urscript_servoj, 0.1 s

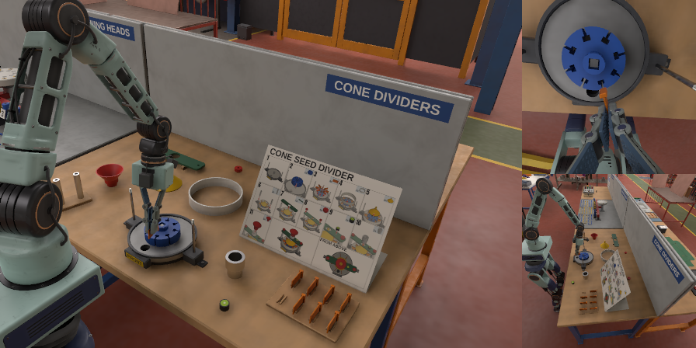R joints -24 28 -20 125 7 43 -22, 350 21 967, -23 -10 -97, 37 -93 1, 2. Torso joints 449. Base. Camera -275 -724 1714, 72 46 -52, 56 -83 5
servoj([-0.4218, 0.4888, -0.3405, 2.1811, 0.1228, 0.7476, -0.3776])
rq_move(252)
set_torso([0.449])
set_base([0.000, 0.000, 0.0000])

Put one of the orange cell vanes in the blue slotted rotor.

servoj([-0.4098, 0.5160, -0.3239, 2.1784, 0.1395, 0.7215, -0.3912])
rq_move(255)
